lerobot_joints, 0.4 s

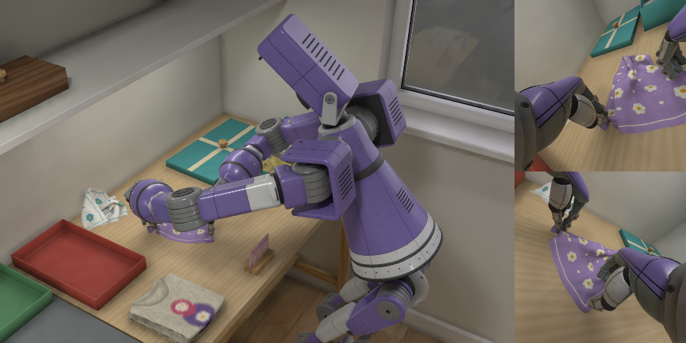R joints 93 -3 -98 87 35 -105 124, 461 92 41, 3 -2 -100, 84 -54 3, 45, tips 15 17 125, 21 77 125, 4 76 125, -12 77 122. L joints 104 41 -102 69 117 -35 -44, 614 168 48, 2 -4 -100, -58 82 -5, 0, tips 14 -40 125, 22 -49 125, 9 -51 127, -13 -47 121. Torso joints 425. Base. Camera -444 1368 1281, 41 -73 -55, -87 -49 0
{"right_j1.pos": 93.1, "right_j2.pos": -3.3, "right_j3.pos": -98.2, "right_j4.pos": 86.6, "right_j5.pos": 35.2, "right_j6.pos": -105.5, "right_j7.pos": 123.5, "right_grip.pos": 46, "right_thumb_x.pos": 15.0, "right_thumb_y.pos": 17.0, "right_thumb_z.pos": 124.6, "right_index_x.pos": 20.5, "right_index_y.pos": 76.6, "right_index_z.pos": 125.2, "right_middle_x.pos": 4.1, "right_middle_y.pos": 76.5, "right_middle_z.pos": 125.4, "right_ring_x.pos": -12.2, "right_ring_y.pos": 77.0, "right_ring_z.pos": 121.6, "left_j1.pos": 103.8, "left_j2.pos": 40.6, "left_j3.pos": -101.6, "left_j4.pos": 68.5, "left_j5.pos": 116.9, "left_j6.pos": -34.8, "left_j7.pos": -44.4, "left_grip.pos": 0, "left_thumb_x.pos": 13.6, "left_thumb_y.pos": -39.9, "left_thumb_z.pos": 124.5, "left_index_x.pos": 21.9, "left_index_y.pos": -49.0, "left_index_z.pos": 125.3, "left_middle_x.pos": 8.5, "left_middle_y.pos": -50.8, "left_middle_z.pos": 126.5, "left_ring_x.pos": -12.7, "left_ring_y.pos": -46.7, "left_ring_z.pos": 121.4, "t1.pos": 425.1, "forward.pos": 0.0, "left.pos": 0.0, "turn_left.pos": 0.0}

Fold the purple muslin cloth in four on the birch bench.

{"right_j1.pos": 87.0, "right_j2.pos": -4.8, "right_j3.pos": -96.0, "right_j4.pos": 81.4, "right_j5.pos": 28.9, "right_j6.pos": -105.0, "right_j7.pos": 122.0, "right_grip.pos": 46, "right_thumb_x.pos": 15.0, "right_thumb_y.pos": 17.1, "right_thumb_z.pos": 124.6, "right_index_x.pos": 20.7, "right_index_y.pos": 76.1, "right_index_z.pos": 125.6, "right_middle_x.pos": 3.9, "right_middle_y.pos": 76.0, "right_middle_z.pos": 125.5, "right_ring_x.pos": -12.2, "right_ring_y.pos": 77.0, "right_ring_z.pos": 121.6, "left_j1.pos": 103.6, "left_j2.pos": 40.5, "left_j3.pos": -101.5, "left_j4.pos": 68.3, "left_j5.pos": 117.1, "left_j6.pos": -34.8, "left_j7.pos": -44.7, "left_grip.pos": 0, "left_thumb_x.pos": 19.4, "left_thumb_y.pos": -73.2, "left_thumb_z.pos": 107.9, "left_index_x.pos": 18.4, "left_index_y.pos": -28.6, "left_index_z.pos": 115.8, "left_middle_x.pos": 4.7, "left_middle_y.pos": -38.4, "left_middle_z.pos": 119.5, "left_ring_x.pos": -12.7, "left_ring_y.pos": -47.0, "left_ring_z.pos": 121.6, "t1.pos": 425.9, "forward.pos": -0.1, "left.pos": 0.0, "turn_left.pos": 0.0}
